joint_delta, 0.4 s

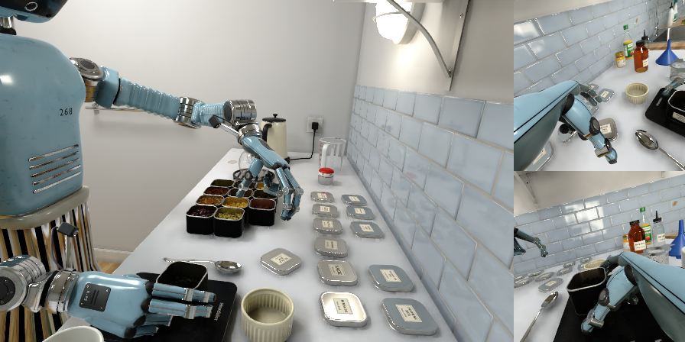R joints -16 37 -12 119 14 -17 75, 453 -190 41, 34 75 -57, 94 -32 14, 108, tips 17 23 127, 26 156 127, 7 155 127, -9 63 72, -20 61 65. L joints 57 48 -48 94 71 -53 29, 578 20 143, -26 -24 -94, -85 51 10, 108, tips 16 -23 127, 25 -155 128, 7 -156 127, -9 -63 72, -21 -60 63. Torso joints 480. Camera 640 -619 415, -11 95 -30, 99 13 3

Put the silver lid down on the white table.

R499502503505503497502500t500500500i500501500m500500500r500500500l500500498 Lt500500499i500501500m500500500r500500500l501500500
